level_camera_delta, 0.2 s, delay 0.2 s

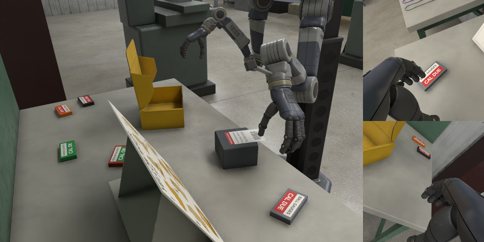R 30 428 1530, -17 99 -4, -95 -17 -25, 75, tips 15 2 125, 21 92 126, 4 92 125, -13 92 122, -28 92 108. L 216 436 702, -32 94 -9, -46 -7 88, 74, tips 15 -3 124, 21 -91 126, 4 -91 125, -13 -92 122, -27 -90 109. Base. Camera 1380, -3 46 89, 100 6 0

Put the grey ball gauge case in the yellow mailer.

R500500500500500500501t500500500i500499500m500499500r500499500l500501500 L529516452499467491503t500502500i500499500m500499500r500499500l499497499 B500500500
